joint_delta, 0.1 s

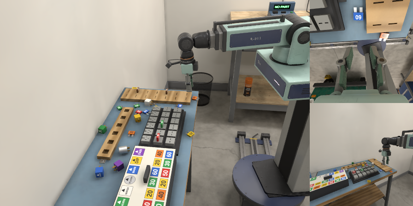R joints 2 87 10 5 2 -93 -166, 504 -8 942, -9 3 -100, -28 -96 -1, 38. Torso joints 701. Base. Camera 674 1113 1588, 0 -84 -54, -100 3 -6

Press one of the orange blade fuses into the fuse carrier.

R586451498499517493481500 B500500500
